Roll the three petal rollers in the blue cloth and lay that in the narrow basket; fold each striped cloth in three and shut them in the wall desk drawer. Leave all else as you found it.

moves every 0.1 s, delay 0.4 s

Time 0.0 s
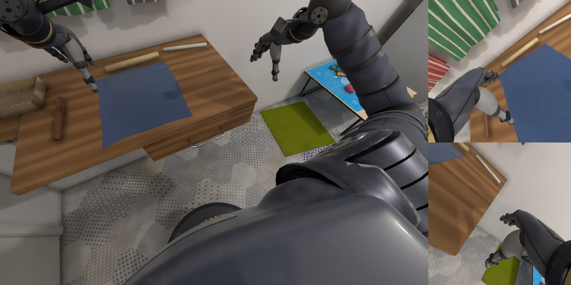C559 R541582371500600500452500588096t515488623i521606624m504606625r487607622l472604602e610576311 L420565339500600500548500412096t515512623i521394624m504394625r487393622l472396602e381539258 E472560

hold
E510490
E535466
E568435
E595409
E606399
E596408
E567436
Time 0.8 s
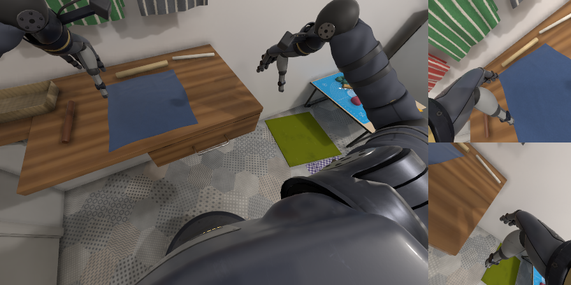C553 R558584363500600500463500593096t515488623i521606624m504606625r487607622l472604602e618578296 L434567346500600500537500407096t515512623i521394624m504394625r487393622l472396602e385541270 E479553

hold
hold
hold
hold
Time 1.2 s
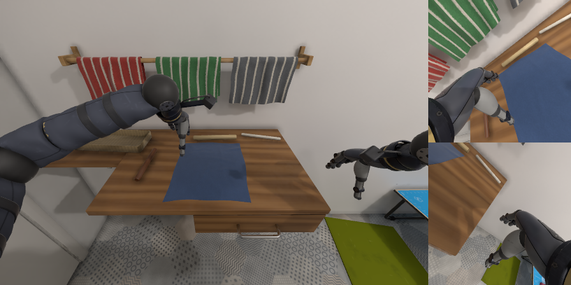C532 R602592328500600500500500600096t515488623i521606624m504606625r487607622l472604602e634585243 L481575359500600500500500400096t515512623i521394624m504394625r487393622l472396602e408549306 E500533

hold
hold
R496497506500501500500t500501501i500499501m500498500r500498500l500499501 L496501501500496500500t500499500i500501500m500502500r500502500l500501501
R492493513501502500500t500510501i500490501m500490500r500490500l500493504 L492503501500491500500t500490501i500510501m500510500r500510500l500507504
R487489520502502500500t500512501i500487501m500488500r500488500l500492504 L488504502500486500500t500488501i500513501m500512500r500512500l500508504
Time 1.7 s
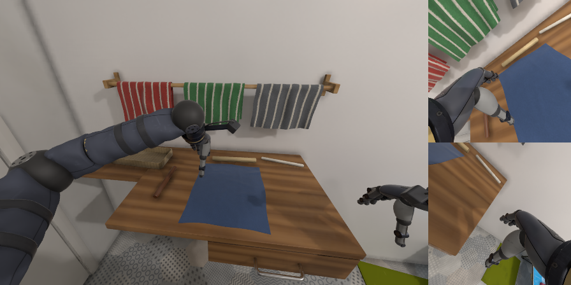C528 R610594319500600500508500600096t515488623i521606624m504606625r487607622l472604602e634587231 L492577359500600500491500400096t515512623i521394624m504394625r487393622l472396602e415551313 E505528

R484488524502503500500t500514501i500487500m500488500r500489500l501492504 L485505503500483500500t500486501i500513501m500512500r500512500l501508504
R483487527502504500500t500513500i500488500m500488500r500488500l501492503 L484505504500482500500t500487500i500512500m500512500r500512500l501508503
R482488528503503500500t500512500i500488500m500488500r500488500l500492503 L484506504500482500500t500488500i500511500m500512500r500512500l500508503
R482489528503503499500t500511500i500489500m500488500r500488500l500491502 L484506503500482500500t500498500i500499500m500503500r500506500l500507502e502494500
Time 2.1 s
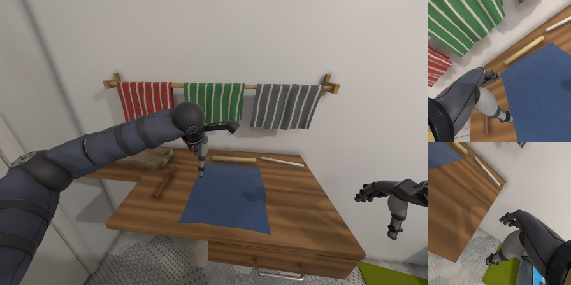C527 R608592323500600501510499599089t515494624i521598625m504600625r487600622l472600605e635585234 L490577360500600500500500400089t515506624i521402625m504400625r487400622l472400605e414551313 E505528

R482492528502503499500t500504500i500495500m500495500r500495500l500493501 L485506503500482500500t500490500i500503500m500502500r500505500l500508501e501489499
R483495529502504500500t500503500i500497500m500495500r500495500 L484505503500482501500t500498500i500504500m500504500r500503500l500503500e500486498
R484499530502504500500t500498500i500499500m500499500l500496500 L484505503500482501500t500497500i500503500r500504500l500503500e501486498
R484502530501503500500t500505500i500496500m500498500r500498500l500496500 L484505503500482500500t500499500i500501500m500501500r500502500l500502500e501487498
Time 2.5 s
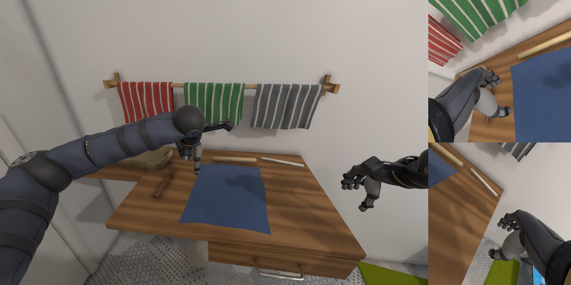C528 R600586336501600504516496599054t515512624i521580625m504582625r488582622l472588609e630586254 L482580361500600500530500405059t515490624i521416626m504416625r488416622l472412609e414550313 E505528

R484503530501503500500t500502500i500499500m500499500l500499500 L485505503500482500500t501485498i500507499m500503499e501488498
R484503530502503500500t500506500i500497500m500498500l500499500 L484505503500482500500t500499500i500502500m500502500e503489499
R484503530502503499500t499500500i500501500m500499500 L484505503500482500500e504488499
R484503530501503499500t500499500 L485505503500482500500i500498500e505488499
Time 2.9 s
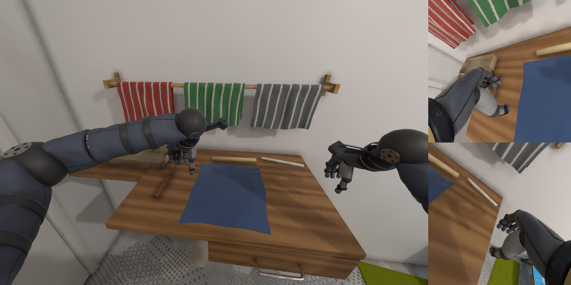C527 R594585347501600506520494598050t515513624i521578625m504579625r488578622l473582610e624587265 L476582362500600500552500415053t515487625i521418626m504419625r488420622l472416610e414546312 E505528

R484504531501503500500i500502500 L485505503500482500500e505489499
R484504531502503500500 L484506503500482500500e505490499
R484504530502503500500 L484505503500482500500t500501500e505490499
R484503530501504499500 L484505503500481500500e506489499
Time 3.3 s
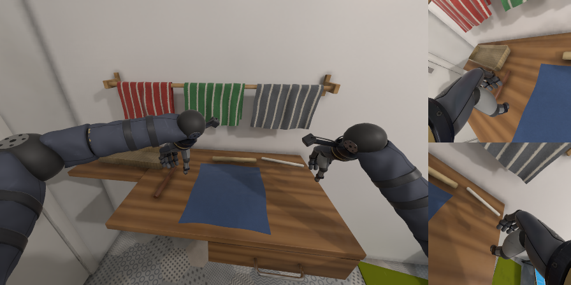C527 R586586362502600507525493596045t515517625i521576625m504577625r488578622l472580610e614587280 L469585364500600500576500434048t515484625i521421626m504421625r488420622l473418610e415539311 E505528

R484503530501504499500 L484505503500482500500e506491500
R485503527502503500500 L485505503499484500500e506492500
R487503524502502500500 L487504503499485500500e507492500
R491502519501502500500 L491503502500488501500e506493499
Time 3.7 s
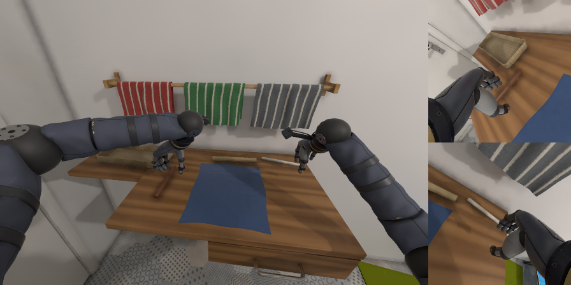C527 R579588375503600508530492595046t515516625i521577625m504577625r488578622l472580610e604585289 L462587365500600500591500458050t515485625i521421625m504421625r488420622l473418610e417535310 E505528

R493501513 L493502501500492501500e504495499
R496501506 L496501500500496500500
R499500502
hold
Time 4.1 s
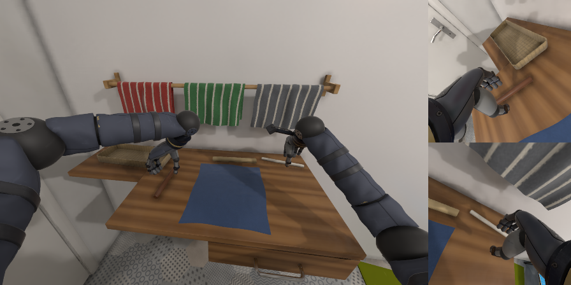C528 R574590386503600509534490594046t515516625i521577625m504577625r488578622l472580610e596583295 L456589366500600500598500479050t515486625i521421625m504421625r488420622l473418610e420532310 E505528

hold
R501502503 L500502500
R502504508499501500500 L499506500e502497500
R503505512498501500500 L499509500e502496499
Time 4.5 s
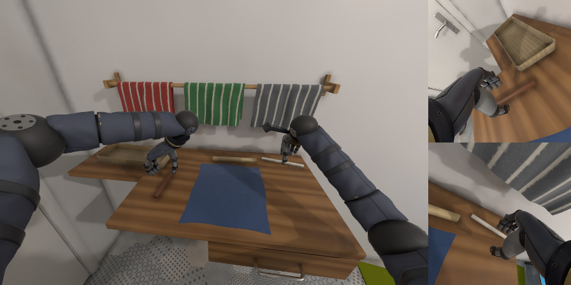C527 R573590388503600509534490594046t515516625i521577625m504577625r488578622l472580610e595582296 L455590367500600500598500482050t515486625i521421625m504421625r488420622l473418610e420531310 E505528

R504506514498500501500 L499510500e502498500
R504508515497500501500 L498511500e501502501
R504508514497500501500 L498512500
R503510513498500501500 L499512500
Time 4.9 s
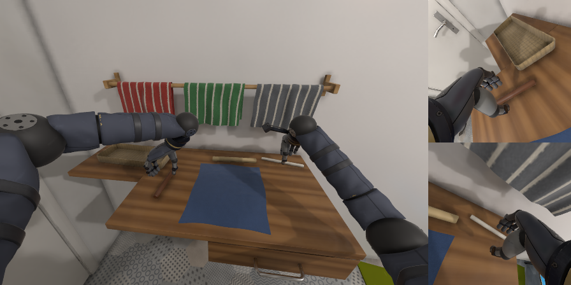C527 R574591391503600508535491593046t515516625i521577625m504577625r488578622l472580610e593581298 L455592367500600500598500482050t515486625i521421625m504421625r488420622l473418610e421530310 E505528

R503513510498500501500 L499511500
R502514506498500501500 L500510500
R501513503498500501500 L500509500
R500511501 L500507500
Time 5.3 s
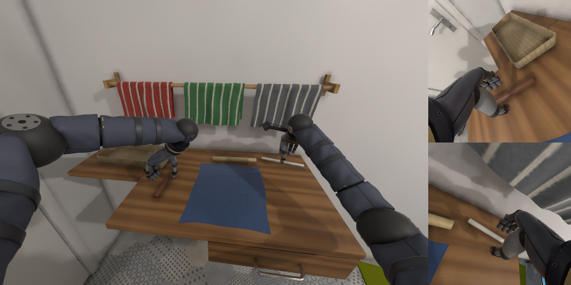C528 R575595397501600503535496594046t515516625i521577625m504577625r488578622l472580610e589578301 L454597367500600500598500482050t515486625i521421625m504421625r488420622l473418610e421532310 E505528

R500507500499500500500 L500505500
R500504500
L500501499
hold
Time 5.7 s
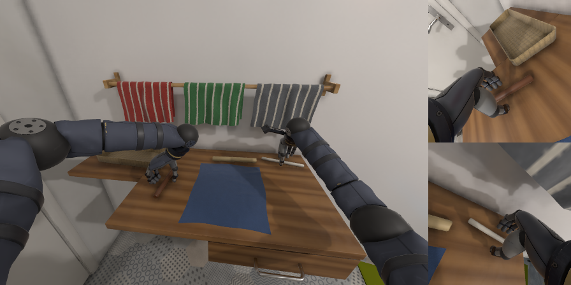C527 R576600398500600500535500594046t515516625i521577625m504577625r488578622l472580610e587578301 L454600367500600500598500482050t515486625i521421625m504421625r488420622l473418610e421533311 E505528

L500500500
Rt500505500i500496500m500496500r500496500l500498500 Lt500496500i500504500m500504500r500504500l500503500
Ri500495500m500495500r500495500l500497500 Lt500495500i500505500m500505500r500505500
Rt500505500i500495500m500495500r500495500 Lt500495500i500505500m500505500r500505500l500503500
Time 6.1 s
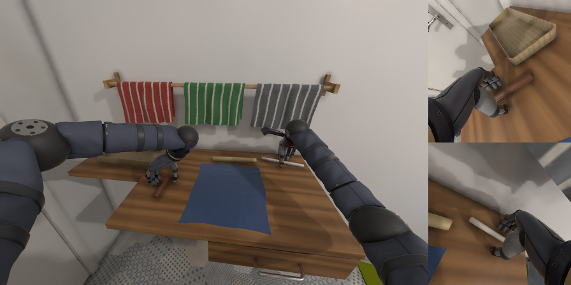C527 R576602398500600500535500594046t515516625i521577625m504577625r488578622l472580610e586579301 L454602367500600500598500482050t515486625i521421625m504421625r488420622l473418610e420534311 E505528

Rt500504500i500495500m500495500r500495500l500497500 Lt500495500i500505500m500505500r500505500l500503500
Rt500504500i500495500m500495500r500495500l500497500 Lt500496500i500505500m500505500r500505500l500503500
Rt500504500i500495500m500495500r500495500l500497500 Lt500496500i500505500m500505500r500505500l500503500
Rt500505500i500495500m500495500r500495500l500497500 Lt500495500i500505500m500505500r500505500l500504500
Rt500505500i500495500m500495500r500495500l500496500 Lt500495500i500505500m500505500r500505500
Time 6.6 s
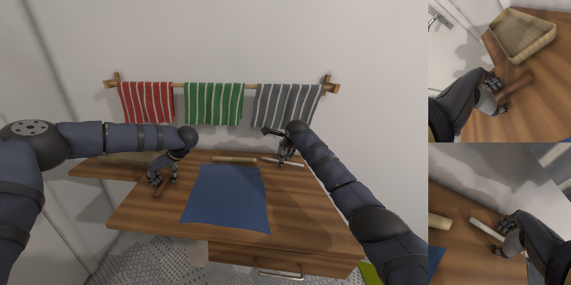C527 R576602398500600500535500594036t515521625i521572625m504572625r488573622l472577610e586579301 L454601367500600500598500482040t515481625i521426625m504426625r488425622l472421610e421534311 E505528

Rt500505500i500495500m500495500r500495500l500496500 Lt500495500i500505500m500505500r500505500l500504500
Rt500505500i500495500m500495500r500494500l500496500 Lt500495500i500505500m500505500r500505500l500504500
Rt500505500i500494500m500495500r500494500l500495500 Lt500495500i500505500m500505500r500505500l500504500
Rt500505500i500494500m500495500r500494500l500495500 Lt500495500i500505500m500505500r500505500l500505500
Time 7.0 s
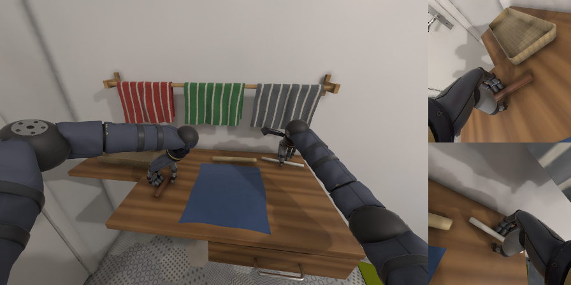C527 R576602398500600500535500594026t515525625i521566625m504566625r488567622l472574610e586579301 L454601367500600500598500482029t515476625i521432625m504432625r488431622l472425610e421534311 E505528

Rt500505500i500494500m500494500r500494500l500494500 Lt500495500i500505500m500505500r500505500l500505500
Rt500504499i500498499m500499499r500494500l500490500 Lt500496498i500502499m500501499r500506500l500508500
Rt501511496i500496498m500499498l500490500 Lt500489496i500504498m500502498l500509500
Rt501518494i499493497m500498498r500497499 Lt501482494i500507497m500503498r500502499
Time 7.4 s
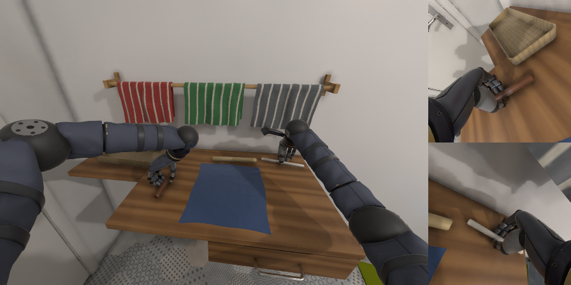C527 R576602398500600500535500594012t515532625i521559626m504559626r488559622l472567610e586579301 L454601367500600500598500482016t515470625i521439626m504439626r488438622l472431610e421534311 E505528

Rt501518493i499491496m500497498r500497499 Lt501481494i499509497m500504498r500503499
Ri499489496m500496499r501496498l501498499 Lt500483495
Li499510497
Rt500516495i500488496
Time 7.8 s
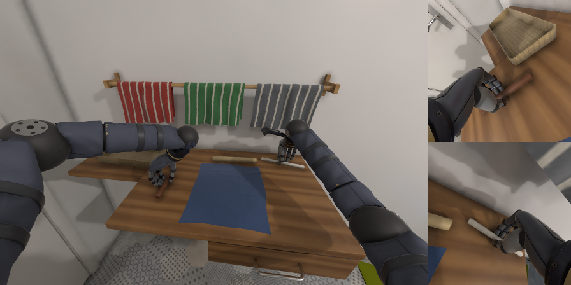C527 R576601398500600500535500594010t516533625i521557626m504557625r487554623l472558610e586579301 L454601367500600500598500482014t516469624i521440625m504440625r487443622l472439610e421534311 E505528

Rr500498499
hold
L500500500
R500501500
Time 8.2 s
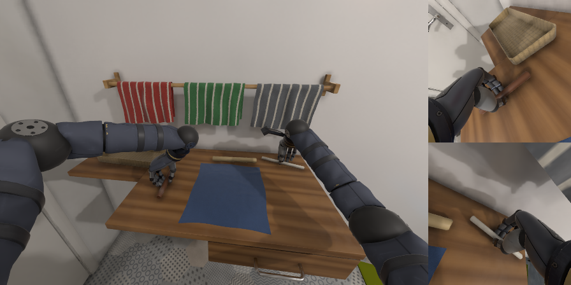C527 R576601398500600500535500594007t516535624i520558626m504557625r488553622l473554609e586579301 L454602367500600500598500482013t516467624i520439625m504440625r487443622l472442610e421534311 E505528

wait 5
Rt499516494
Lt499484494m500504499r501504499
hold
hold
R500495498 L501492499
R500489496 L504483498
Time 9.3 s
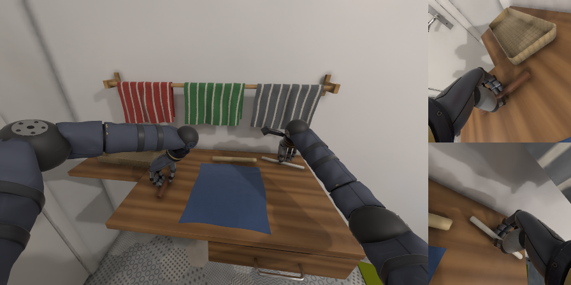C527 R576601399500600500535500594007t516535624i521558626m504557625r487553622l473553609e586579301 L454602367500600500598500482013t516468624i520439626m504440625r487443622l472442610e421534311 E505528

R500483492 L509477495500505500500
R500481487500499500500 L515478492500511500500
R500484481500497500500 L518485491500516500500t498484495
R499490477500496500500 L520494491500518500500
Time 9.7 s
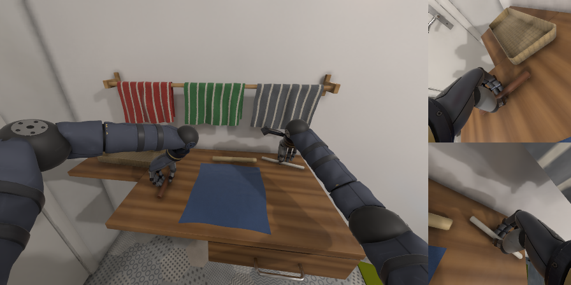C528 R576601398500600500535500594007t516535624i521558626m504557625r487553622l473553609e586579301 L454600367500600500598500482012t516468624i520439626m504441625r488444622l472442610e421533311 E505528

R500494476500496500500 L520498491500518500500
R499495475500496500500 L520499491500518500500
R499496474499495501500t498516494 L519499490500518500500
R498497475499495501500 L519499490500519500500
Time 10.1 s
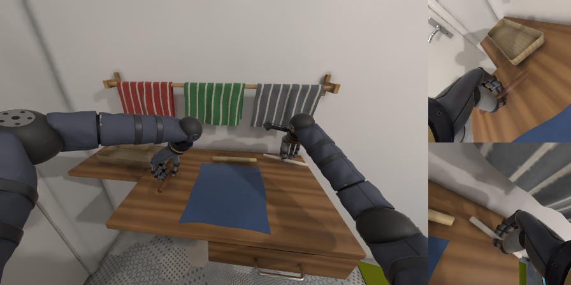C527 R575594393500600500533500595007t516535624i521558626m504557625r487553622l473553609e590579300 L460592364500600500595500468012t516468624i520439626m504441625r488444622l472442610e421529309 E505528

R498498475499496500500 L520499491500519499500
R497499475500496500500 L520499491500518499500
R496500475500496500500e514506487 L519499491500518500500
R497500474499496500500 L520499491500518500500
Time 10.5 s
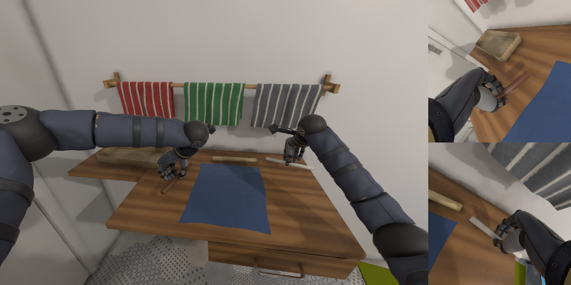C527 R575592381500600500526500597007t516535624i521558626m504557625r487553622l473553609e599585293 L470592359500600500581500441013t516468624i520440625m504441625r488444622l472442610e420527308 E505528

R497499474499496500500 L520499491500518500500
R497500475499496500500 L520500491500519500500
R496500475500497500500 L520500491500519499500t497484495m501503499r500504498e500497498
R496500475500497500500 L520500490500518499500
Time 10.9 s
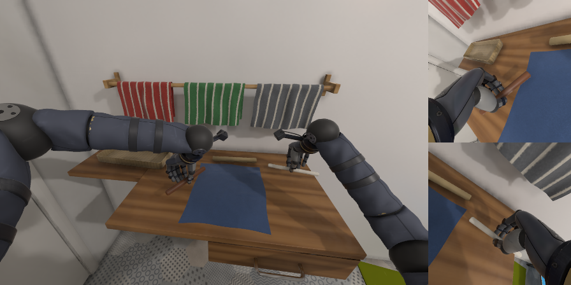C528 R574591371500600501521499598007t515535624i521557626m504557625r487554622l473553609e603587289 L477591356500600500564500423013t516468624i520440625m504441625r488444622l472442610e420526308 E505528

R497500475499496501500 L520499490500518500500
R497500475499496501500 L521500490500518500500
R496500475499496500500 L522502490500518499500
R496499475500496500500e514497486 L523504488500518499500
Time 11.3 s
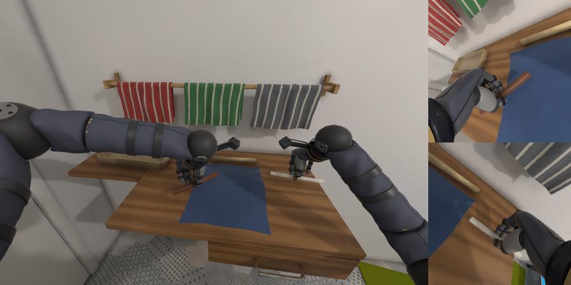C528 R572591359500600501515499599007t515535624i521557626m504557625r487554622l473553609e609591282 L487591352500600500537500407013t515468624i520440625m504441625r487444622l472442610e420525307 E505528

R497499475500496500500e518491484 L524506488500519500500
R497500474499496500500e516493485 L525506488500519500500
R497500477499496500500e515493486 L524506488500517500500
R497500480500497500500e514490487 L520505490500514499500
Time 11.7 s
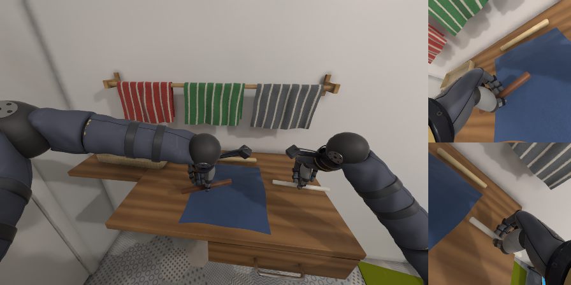C527 R571591349500600500510500600007t515535624i521557626m504557625r487554622l473553609e612592278 L495592348500600500514500401013t515468624i520440625m504441625r487444622l472442610e421525308 E505528

R498499484500498500500e511492489 L515504492500511499500
R498500488 L511503494500508500500
R499500494 L506501497500505500500
L502500499
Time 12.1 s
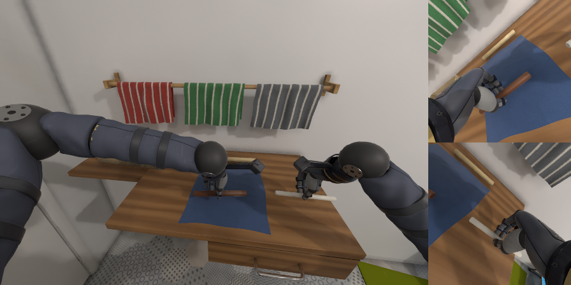C527 R569592339500600500504500600007t515535624i521557626m504557625r487554622l473553609e619589272 L506594343500600500487500401013t515468624i520440625m504441625r487444622l472442610e424527310 E505528

R500500500499499500500
hold
L500500500
hold
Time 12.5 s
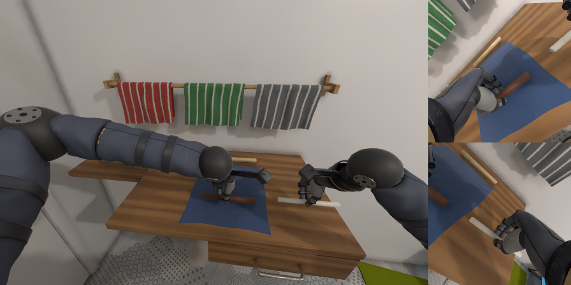C527 R569592333500600500502500600007t515535624i521557626m504557625r487554622l473553609e622588268 L511596340500600500474500403013t515468624i520440625m504441625r487444622l472442610e425528310 E505528

L499503500
L498506500
L498508501
L498509501
L498508500t498484495r501505498
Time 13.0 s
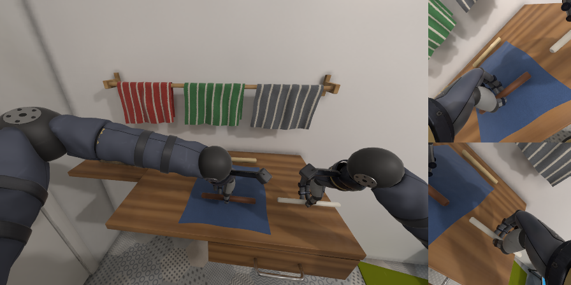C527 R569592333500600500501500600007t515535624i521557626m504557625r487554622l473553609e622588269 L511596340500600500474500403013t515468624i520440625m504441625r487444622l472442610e425528311 E505528

L498507500
Rt499515495i499488495r501497499 L499504500
hold
hold
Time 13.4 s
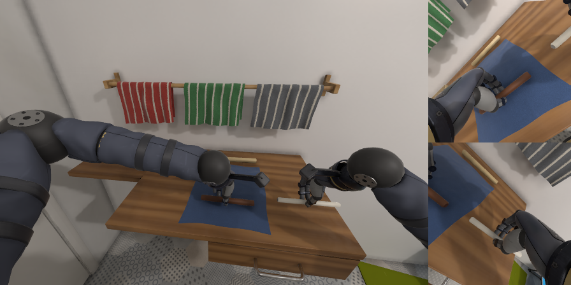C527 R569592333500600500501500600007t515535624i521557626m504557625r487554622l473553609e622588269 L510599341500600500474500403013t515468624i520440625m504441625r487444622l472442610e425530311 E505528

Lt498488496i500507497m500502499r501504498
Lt499496499i500502499m500501500r500501499
L500500500t500501500i500499500m500499500r500499500l500499500
Lt500502500i500498500m500498500r500498500l500497500
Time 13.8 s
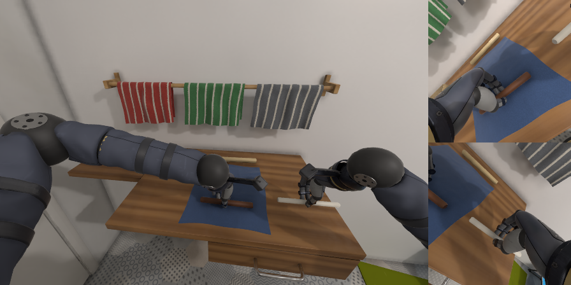C527 R569592333500600500501500600008t515534624i521557625m504557625r488553622l473553609e622588269 L510601341500600500474500403013t515468624i520440625m504441625r487444622l472442610e425531311 E505528

Lt500503500i500497500m500496500r500496500l500496500
Rt500516494 Lt500504500i500496500m500495500r500495500l500495500
Lt500506500i500492500m500491500r500491500l499488500
Lr500491500l500489500
